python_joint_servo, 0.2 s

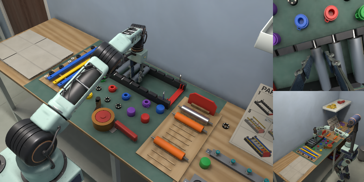R joints 0 70 30 43 -30 73 20, 700 123 57, -2 -1 -100, -1 100 -1, 43. Torso joints 370. Base. Camera -99 -469 924, 57 42 -70, 61 -79 2
arm.servo_j([-0.001, 1.227, 0.522, 0.752, -0.516, 1.271, 0.355])
arm.gripper.move(0.043)
torso.move(0.370)
base.move(0.000, 0.000, 0.000)

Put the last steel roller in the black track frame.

arm.servo_j([0.002, 1.207, 0.522, 0.760, -0.510, 1.282, 0.363])
arm.gripper.move(0.047)
